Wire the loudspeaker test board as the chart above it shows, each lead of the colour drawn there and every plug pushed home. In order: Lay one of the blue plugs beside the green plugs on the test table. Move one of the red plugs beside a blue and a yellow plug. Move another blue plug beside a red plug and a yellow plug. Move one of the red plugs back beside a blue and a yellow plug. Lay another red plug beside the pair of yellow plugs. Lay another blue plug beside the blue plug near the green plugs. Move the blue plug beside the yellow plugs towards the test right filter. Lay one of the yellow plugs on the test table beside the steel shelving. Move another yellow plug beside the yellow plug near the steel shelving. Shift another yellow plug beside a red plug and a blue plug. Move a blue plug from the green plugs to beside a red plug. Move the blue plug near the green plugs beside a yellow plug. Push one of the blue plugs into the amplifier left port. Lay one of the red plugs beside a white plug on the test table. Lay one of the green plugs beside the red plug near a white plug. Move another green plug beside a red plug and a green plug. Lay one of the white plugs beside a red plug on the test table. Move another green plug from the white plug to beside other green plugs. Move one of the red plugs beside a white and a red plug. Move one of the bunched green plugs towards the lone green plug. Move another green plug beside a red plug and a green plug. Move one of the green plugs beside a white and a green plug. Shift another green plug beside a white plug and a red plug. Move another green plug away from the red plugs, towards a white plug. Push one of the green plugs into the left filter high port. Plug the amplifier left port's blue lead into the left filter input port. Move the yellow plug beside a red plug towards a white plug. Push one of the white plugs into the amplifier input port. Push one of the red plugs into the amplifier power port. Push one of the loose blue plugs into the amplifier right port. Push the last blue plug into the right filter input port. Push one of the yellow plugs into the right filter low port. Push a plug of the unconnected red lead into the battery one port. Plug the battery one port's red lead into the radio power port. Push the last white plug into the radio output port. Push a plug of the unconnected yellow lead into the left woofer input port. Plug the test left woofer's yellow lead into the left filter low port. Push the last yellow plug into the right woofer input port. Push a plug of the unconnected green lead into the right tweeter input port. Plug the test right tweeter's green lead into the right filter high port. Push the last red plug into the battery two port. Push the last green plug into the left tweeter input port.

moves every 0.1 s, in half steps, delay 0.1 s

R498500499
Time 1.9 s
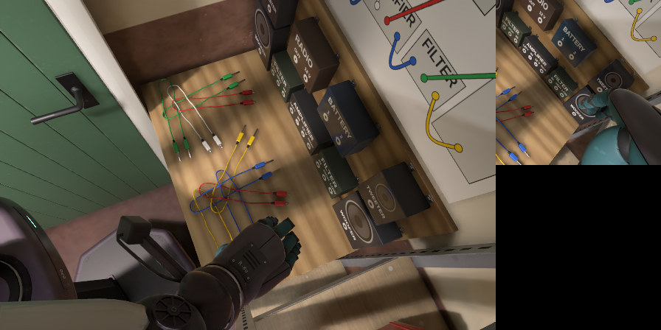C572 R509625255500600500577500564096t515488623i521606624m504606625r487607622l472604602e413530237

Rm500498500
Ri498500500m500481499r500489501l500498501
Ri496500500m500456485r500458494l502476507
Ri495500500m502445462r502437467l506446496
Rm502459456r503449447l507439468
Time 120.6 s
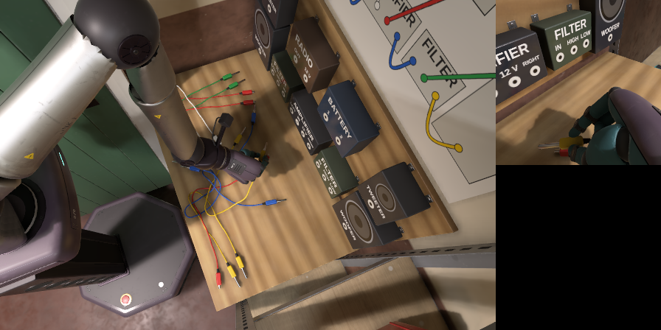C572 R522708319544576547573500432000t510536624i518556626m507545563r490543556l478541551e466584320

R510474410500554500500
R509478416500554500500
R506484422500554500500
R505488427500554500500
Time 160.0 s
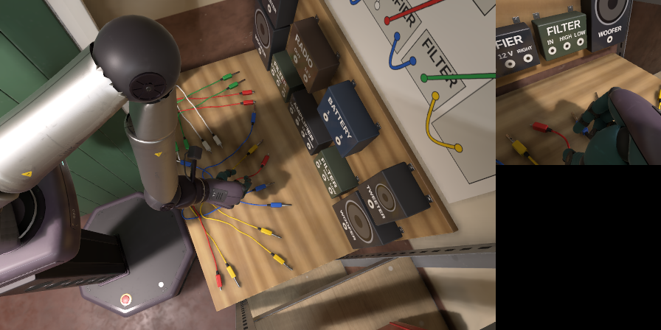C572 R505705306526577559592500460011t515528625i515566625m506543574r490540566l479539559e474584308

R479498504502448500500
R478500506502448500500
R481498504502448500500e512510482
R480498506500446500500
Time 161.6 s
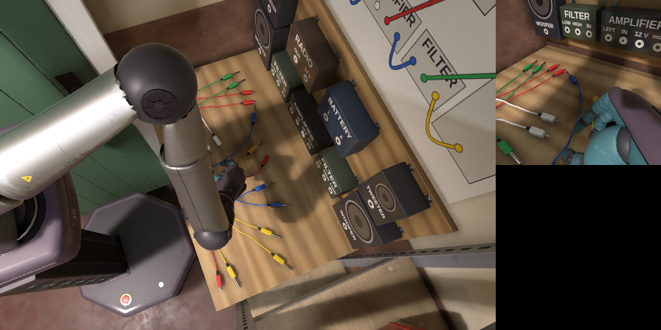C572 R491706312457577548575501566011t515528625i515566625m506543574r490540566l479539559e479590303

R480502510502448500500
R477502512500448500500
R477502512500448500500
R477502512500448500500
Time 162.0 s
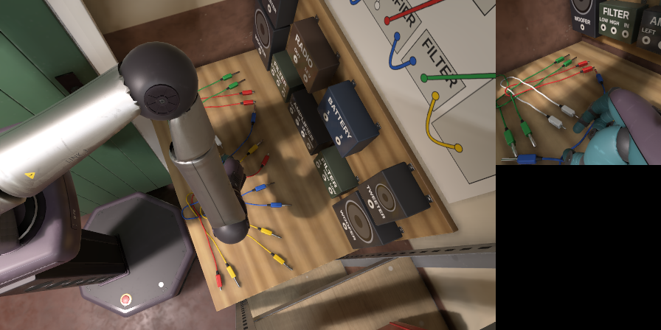C572 R487706313445576534554500584011t515528625i515566625m506543574r490540566l479539559e478593306

R477502512500448500500
R480502510500452500500
R482500509500458500500
R484500507500466500500
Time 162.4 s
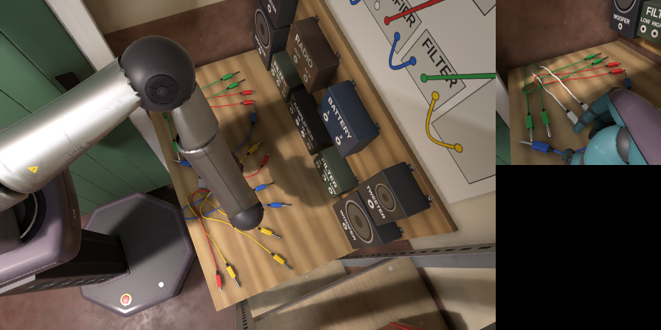C572 R483706314438576518529500596011t515528625i515566625m506543574r490540566l479539559e477595310

R489500506500476500500
hold
hold
R498500498500498500500
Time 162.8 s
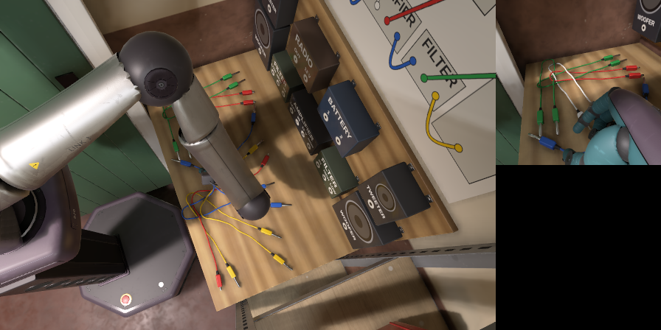C572 R482707315436576510516500599011t515528625i515566625m506543574r490540566l479539559e476597313

R498498498
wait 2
R492504500500502500500i500499500
R481512504500506500500t500502500
R465526511500512500500t500506499i500495499m500500499r500500499l500500499
R450536514500516500500t500501500i500499500m500500501r500500501l501500500e497518514
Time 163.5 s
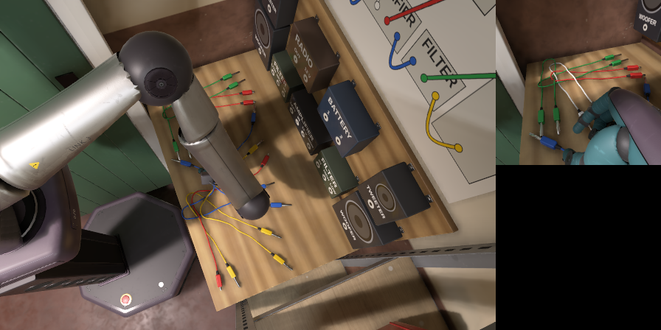C572 R481707315436576510517501599011t515528625i515565625m506543574r490540566l479539559e475597313

R441546518500518500500
R437550518500518500500r500500501l500500501
R446550515500516500500
R459546510500512500500
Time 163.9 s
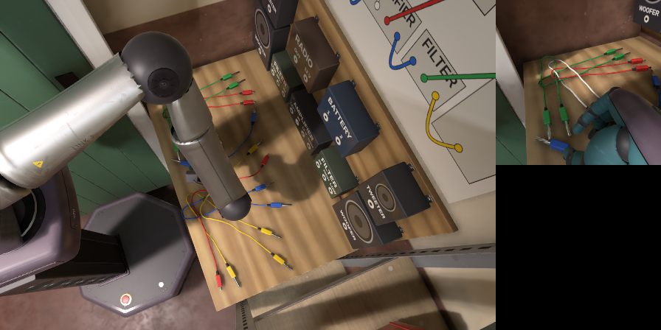C572 R473714318437576516525501597008t515530625i515564625m506543575r490540567l479539560e475600315

R474540507
R485534503
R492526500
R496518499
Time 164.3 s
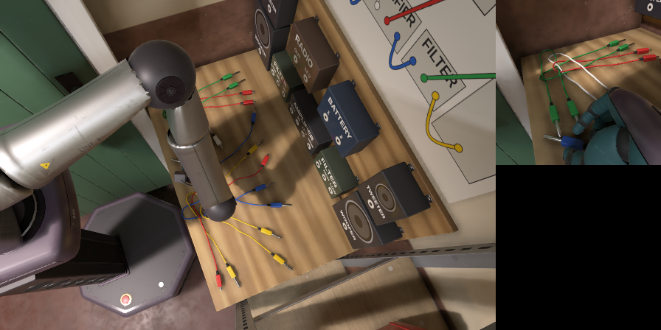C572 R468720320438576519530501595009t515530625i515564625m506543575r490540567l478539560e476604316

hold
hold
hold
Rt499506500i500496500
hold
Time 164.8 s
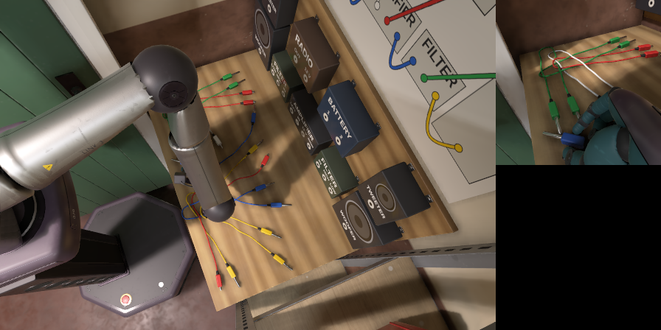C572 R468723320438576519530501595009t516530625i516564625m506543575r490540567l478539560e476606316

Ri500495500
Rt498506500i500494500
Rt498506500i500494500
Rt499502499i500497499
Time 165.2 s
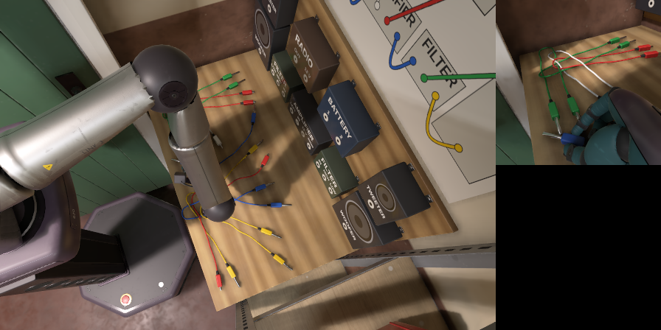C572 R468722320438576519530500595002t516534625i516561626m506543575r490540567l478539560e476606316

Rt500510496i502490496m500500498r500500498l501500499
Rt500517493i503483493m500500497r500500497l501500497
Rt501523491i504479491m500500497
Rm500500497r500500497l501500497
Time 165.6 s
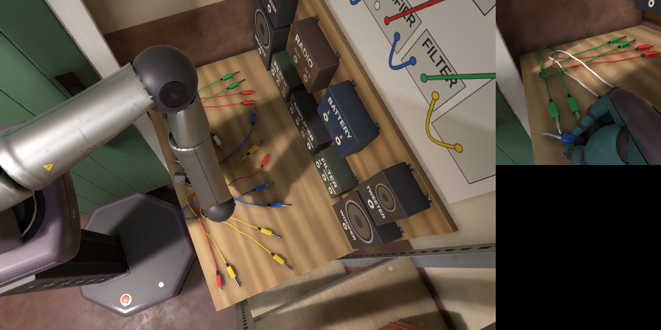C572 R468723320438576519530501595000t517536625i516559625m507543573r490540565l479539559e476606316

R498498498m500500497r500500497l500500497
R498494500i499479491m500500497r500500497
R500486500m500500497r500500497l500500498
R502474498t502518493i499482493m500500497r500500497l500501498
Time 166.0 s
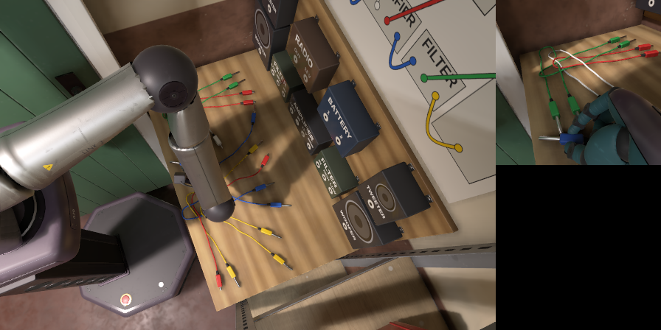C572 R467723320438576519530501595000t516537624i519558626m507543569r490540561l479539555e476606316

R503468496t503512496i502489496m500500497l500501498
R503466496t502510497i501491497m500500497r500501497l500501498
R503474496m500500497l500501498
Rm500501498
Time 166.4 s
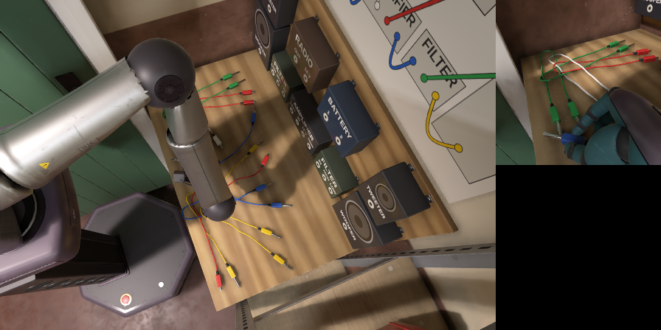C572 R468719320438576519530501595000t516536624i516559626m507543566r491540558l479540553e476602316

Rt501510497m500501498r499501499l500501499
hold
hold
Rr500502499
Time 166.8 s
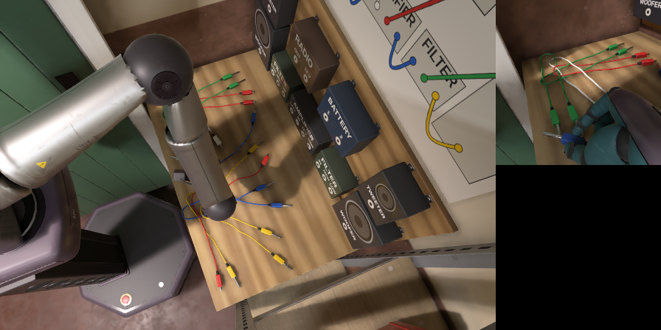C572 R468717320438576519530501595001t516536625i516559626m507545563r490541556l478542551e475601316

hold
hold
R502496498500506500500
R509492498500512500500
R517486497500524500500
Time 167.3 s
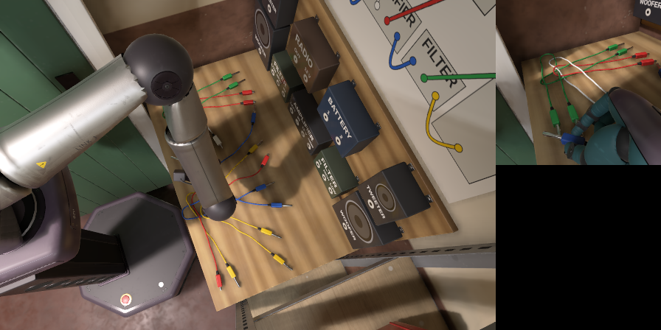C572 R468717320438576519531501595001t516536625i516559626m507545563r490543556l478542551e475601316

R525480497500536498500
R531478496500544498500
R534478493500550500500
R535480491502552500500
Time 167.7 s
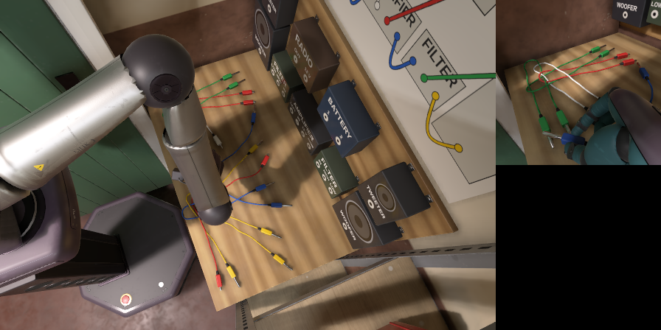C572 R472714320442577529545501589001t516536625i516559626m507545563r490543556l478542551e476598313

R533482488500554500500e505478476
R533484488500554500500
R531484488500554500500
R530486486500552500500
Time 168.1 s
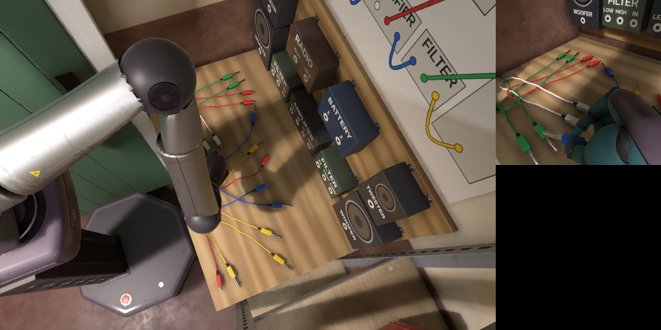C572 R478711320453576544568501573001t516536625i516559626m507545563r490543556l478542551e477594309

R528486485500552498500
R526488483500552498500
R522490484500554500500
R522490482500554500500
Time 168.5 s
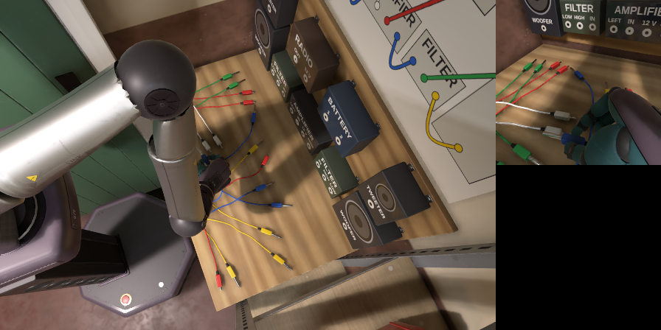C572 R483709318467576555586500551001t516536625i516559626m507545563r490543556l478542551e478591305

R520492484500554500500e499490494
R520492482500554500500e498492498
R518494483500552500500
R518494483500552500500
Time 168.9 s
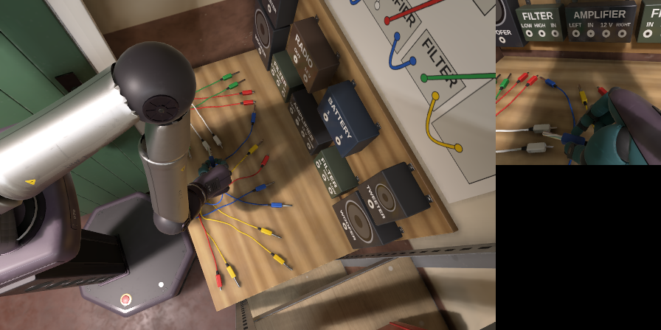C572 R488708316484576563597500524001t516536625i516559626m507545563r490543556l478542551e478589303

R516496483500552500500
R516496483500554500500
R516498483500554500500
R515498485500554500500
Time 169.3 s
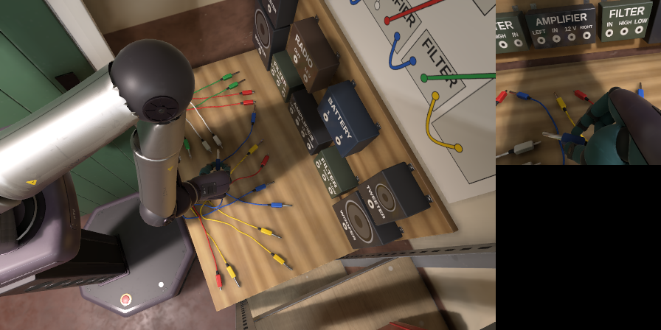C572 R491708314502576565600501496001t516536625i516559626m507545563r490543556l478542551e478588303

R515498485500554500500
R515500487500552500500e487498524
R515500485500552500500e487498524
R517502485500552500500
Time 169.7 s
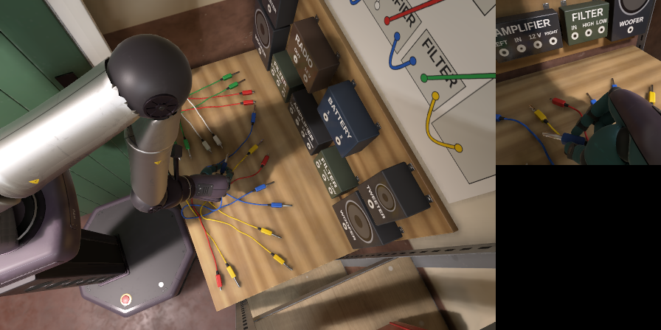C572 R495707312521576561594501467001t516536625i516559626m507545563r490543556l478542551e477587304

R518502483500554500500m500501500
R517504485500554500500
R518504483500554500500
R518506483498554500500
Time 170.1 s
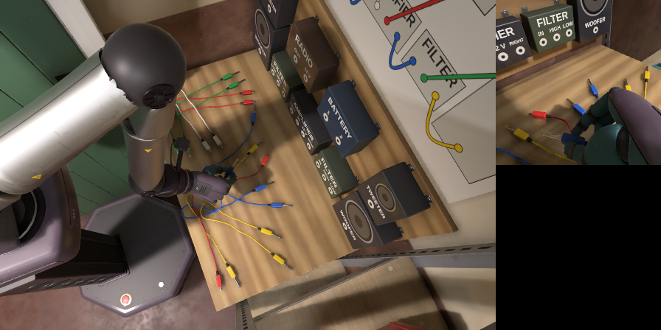C572 R499708309537576553582501442001t516536625i516559626m507545563r490543556l478542551e475586308

R518506481498554500500
R520508482500554500500i502490497
R521508478500554500500
R521510476500554500500
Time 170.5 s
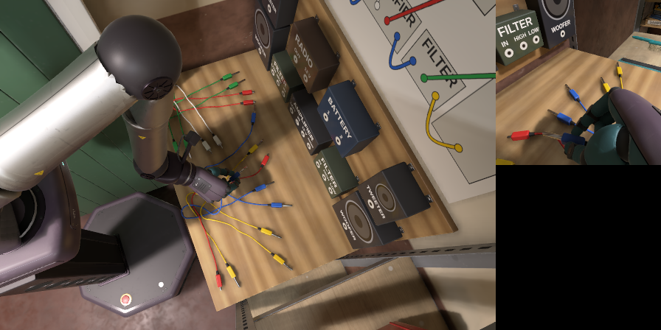C572 R502709306551576540562500421001t516536625i516559626m507545563r490543556l478542551e474586310

R519510475500552500500
R520510473500552500500
R518512471500552500500
R519512467500554500500
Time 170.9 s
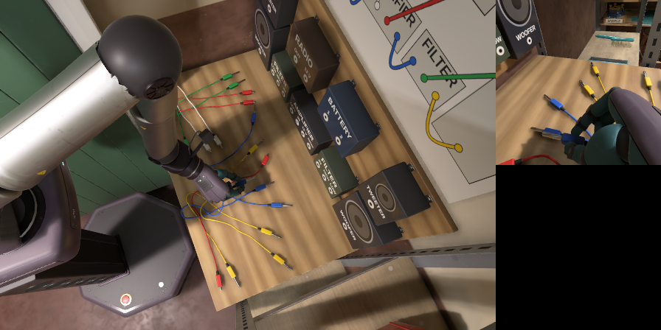C572 R506711302560576524537500407001t516536625i516559626m507545563r490543556l478542551e474587310

R519514465500554500500
R518516463500554500500
R516518460500554500500
R515520458500554500500
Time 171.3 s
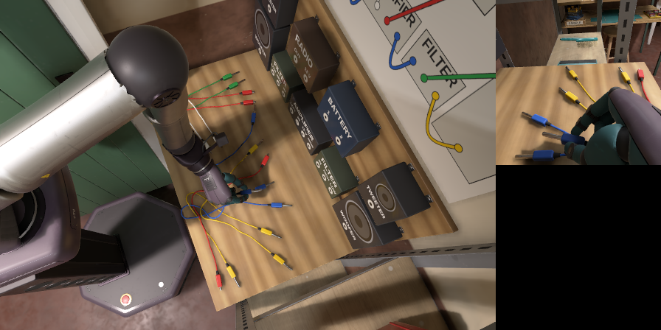C572 R509713296565576506509500400001t516536625i516559626m507545563r490543556l478542551e476589308

R513522458500552500500
R511524455500550500500
R511528457502546500500
R514530464502536500500
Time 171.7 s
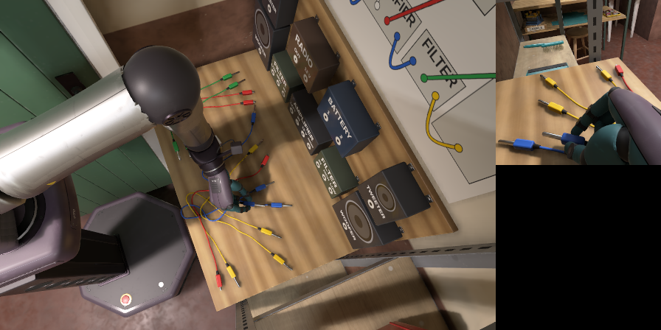C572 R512716289564576487481500402001t516536625i516559626m507545563r490543556l478542551e480594304

R516530471500524500500
R516526481
R513518486500506500500t501507498i501492498
R507510493t500502499i500497499
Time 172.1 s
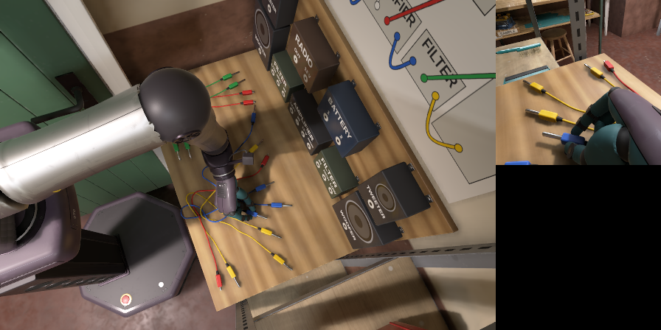C572 R514721284561576477465500406001t516536625i516559626m507545563r490543556l478542551e482600301

R503504496t500499500i500501500
Rt500497500i500503500
Rt500495500i500505500
Rt499491500i499507500m500498503r500498504l500498504
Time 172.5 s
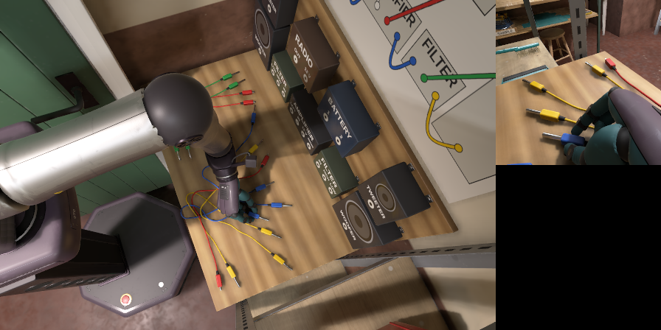C572 R515722283560576477464500407004t516534625i516561626m507545563r490543556l478542551e483601300

Rt499494500i499504500m500499504l500499503
Rm500500506r500498507l501498506
Rm500500504r500500504l500500503
Rm500498505r500500502l500500503
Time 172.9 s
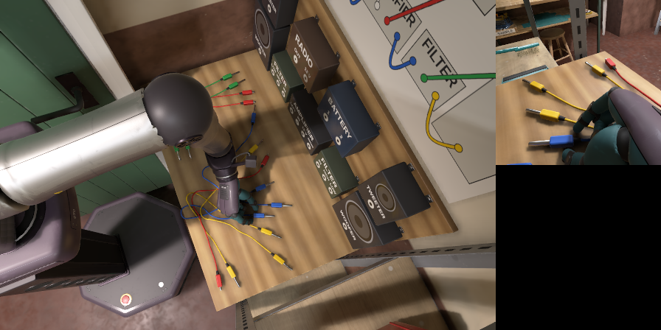C572 R515722283560576477464500407013t516527625i515567626m507544567r490541560l478540555e483601300

Ri499500499m499498504r500500502l500500502
R498492498
R498480498m500500502r500500502
R494458501m500501502r500500502l501500501
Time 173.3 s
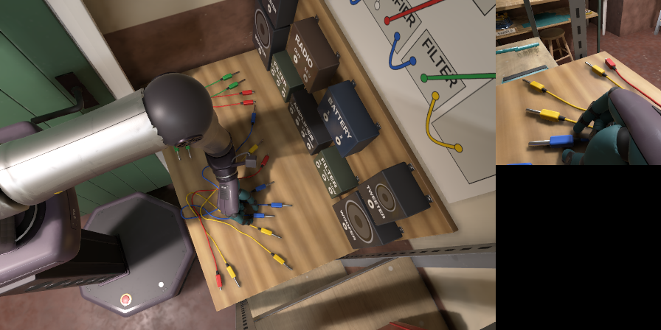C572 R515722283560576477464500407012t516527625i515566625m506542572r490541564l478540558e483601300

R489440502
R487434503
R485442503l500499501
R489460502
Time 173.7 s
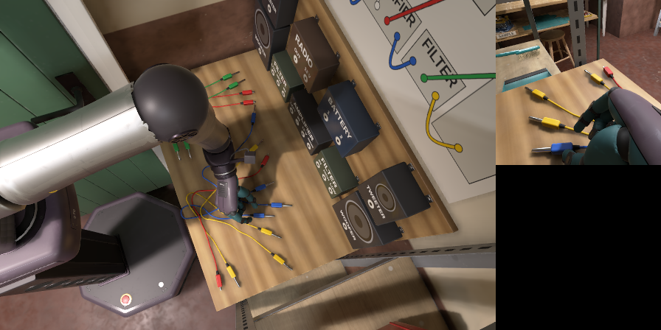C572 R514715284560576477464500407013t515527625i515567625m506543574r490541566l479540559e481594299

hold
hold
hold
hold
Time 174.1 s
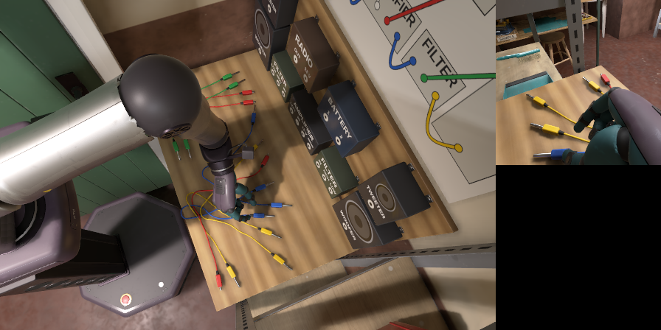C572 R513710284560576477464500407013t515527625i515567625m506543574r490541566l479539560e480589298

R487496501501498504500t499501500i500501501
R476492507502496509500t500506499i501497500m500500499l500500499
R454488517507492518500t500501500i501500500m500501500
R434486525509488524500i500498500
R412486533512484533500m500500501
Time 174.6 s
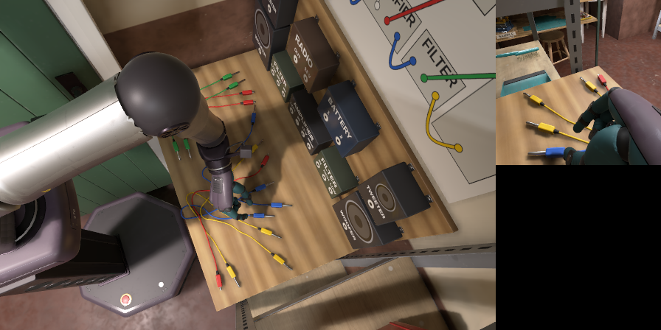C572 R510709286558579479466500406009t515530624i516566625m506543573r490541566l478539559e480587298

R396488540512482539500l501500500
R386490546513480546500
R384494547511480545500
R391498543510482543500
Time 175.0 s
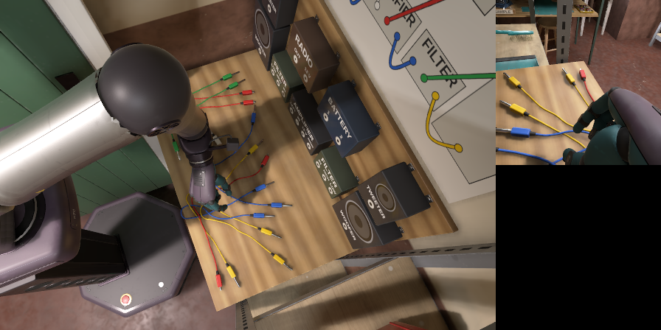C572 R495708292543590489474500403011t515528625i515566626m506543574r490541566l479539559e478581296

R402502539508484538500
R424504529506488532500
R445504521505490524500
R467502512
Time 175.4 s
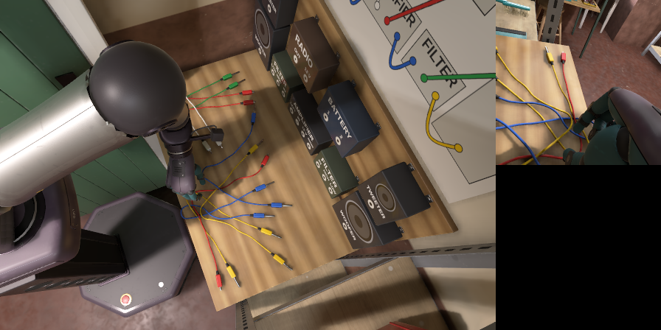C572 R478708299524597496483500401011t515528625i515566626m506543574r490541566l479539559e477579295

hold
hold
hold
hold
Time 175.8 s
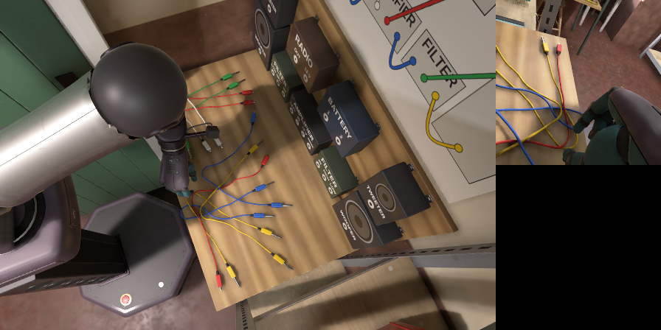C572 R474709301518598498486500401011t515528625i515566626m506543574r490541566l479539559e477579294

R502500500500496498500
R504500503501492496500
R508498510503482495500
R513498517506474491500
R520498522507466487500
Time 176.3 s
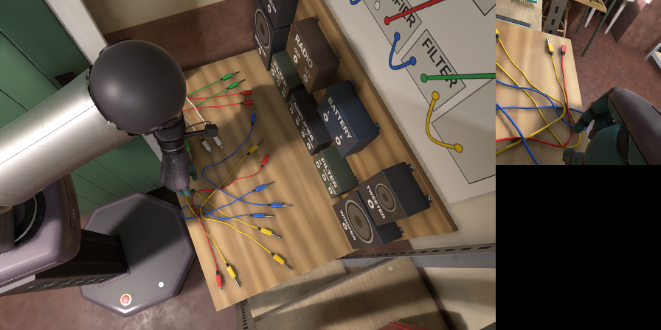C572 R475709302520598500491501400011t515528625i515566626m506543574r490541566l479539559e477579295

R525498528508460483500
R528498530510456482500
R530496535510452482500
R531496537512452482500
